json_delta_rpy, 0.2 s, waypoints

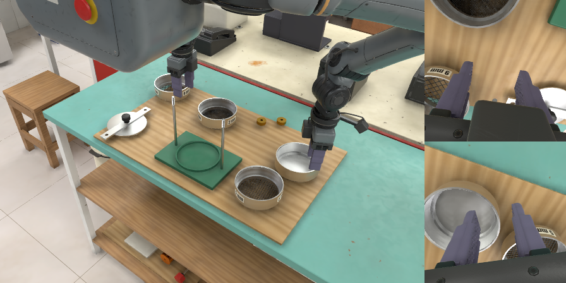R 341 -301 106, 0 0 -100, -86 -51 0, 40. L 373 177 121, 0 0 -100, -100 -10 0, 54. Base. Camera -421 -533 791, 61 46 -64, 61 -80 1

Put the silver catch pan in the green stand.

{"right": {"position": {"x": -3.1, "y": 7.9, "z": -5.0}, "rotation": {"roll": 0.0, "pitch": 0.0, "yaw": -2.5}}, "left": {"position": {"x": -0.2, "y": 0.1, "z": 0.0}}}
